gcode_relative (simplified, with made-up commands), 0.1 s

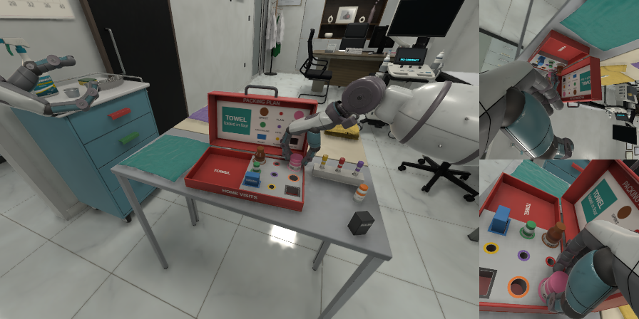R 752 -251 79, 0 2 -100, 67 74 2, 34, tips 22 29 153, 30 84 155, 6 84 155. L 779 318 337, 62 -73 27, 31 55 77, 52, tips 21 -22 153, 30 -94 155, 6 -94 154. Base. Head -6 36. Camera 266 -9 439, 80 -9 -59, -11 -99 0

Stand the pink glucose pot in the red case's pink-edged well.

T1 G91 G1 X0.0 Y0.0 Z-1.0 A0.0 B0.0 C0.0 S19.0
T2 G91 G1 X0.0 Y0.0 Z0.0 A0.0 B0.0 C0.0 S52.0
